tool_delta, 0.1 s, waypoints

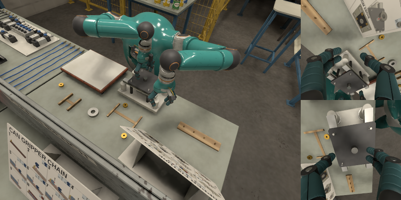R 13 569 629, 2 100 0, 61 -1 80, 76, tips 0 -48 145, 12 46 147, -12 46 147. L 94 553 422, 0 100 0, -95 0 -30, 46, tips 0 32 145, 12 -31 146, -12 -31 147. Base. Camera 765, 7 79 61, 100 -8 0

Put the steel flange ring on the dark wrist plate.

R564365529501501549501t500500500i500500500m500500500 L501500500500500500501t500500500i500500500m500500500 B500500500
